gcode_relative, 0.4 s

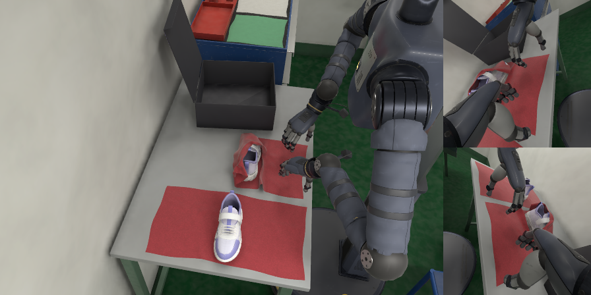R 231 -104 49, 0 0 -100, 65 76 1, 70, tips 15 4 124, 21 89 125, 4 89 125, -13 90 121, -28 92 108. L 223 72 51, 1 0 -100, -69 72 -1, 70, tips 15 -4 124, 21 -89 125, 4 -89 125, -13 -90 121, -28 -91 109. Base. Camera 302 880 1055, 15 -66 -74, -97 -23 0

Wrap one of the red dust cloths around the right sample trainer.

T1 G91 G1 X3.0 Y-1.1 Z-30.4 A0.0 B0.0 C-1.1 S69.9
T2 G91 G1 X7.4 Y-0.9 Z-26.7 A0.1 B0.0 C-1.5 S69.8
